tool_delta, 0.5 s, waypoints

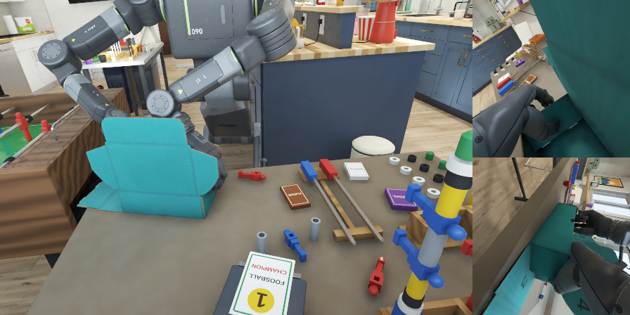R -295 409 604, -13 51 -85, 99 -2 -17, 0, tips 12 44 120, 24 56 124, 4 55 123, -10 43 56, -22 41 51. L -100 396 575, -5 98 -21, -95 1 30, 27, tips 15 -27 123, 23 -69 125, 6 -68 125, -10 -41 61, -21 -40 55. Base. Camera 450, -3 48 87, 100 5 0

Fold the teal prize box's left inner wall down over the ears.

R512498505501501498500t507522489i497484493m501489494r500500500l501499500 L498495502504500494481t501494499i500504500m500503499r500500501l500500500 B500500500
